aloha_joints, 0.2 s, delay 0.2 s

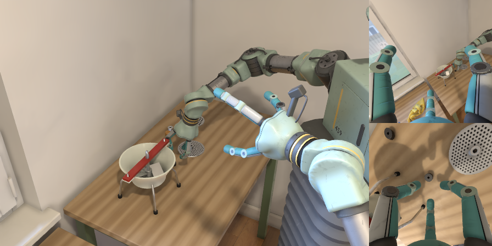R joints 49 66 -71 94 -142 73 30, 486 -466 84, 26 -11 -96, -92 27 -28, 46, tips 0 -31 147, 27 15 146, -26 15 147. L joints 64 55 -27 133 -102 52 -80, 430 100 608, 43 -90 -7, -88 -44 17, 142, tips 0 82 147, 71 -41 147, -71 -41 147. Torso joints 489. Base. Camera 642 762 1050, -12 -82 -56, -99 15 -1
[1.117, 0.966, -0.474, 2.328, -1.783, 0.910, -1.404, 1.00, 0.000, 0.082, 0.147, 0.071, -0.041, 0.147, -0.071, -0.041, 0.147, 0.856, 1.152, -1.248, 1.642, -2.485, 1.277, 0.520, 0.32, 0.000, -0.031, 0.147, 0.027, 0.015, 0.146, -0.026, 0.015, 0.147, 0.489, 0.000, 0.000, 0.000]

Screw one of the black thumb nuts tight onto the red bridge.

[1.117, 0.968, -0.472, 2.329, -1.782, 0.909, -1.404, 1.00, 0.000, 0.082, 0.147, 0.071, -0.041, 0.147, -0.071, -0.041, 0.147, 0.916, 0.957, -1.257, 1.103, -2.090, 1.322, 0.009, 0.32, 0.000, -0.031, 0.147, 0.027, 0.015, 0.146, -0.027, 0.015, 0.147, 0.489, 0.000, 0.000, 0.000]
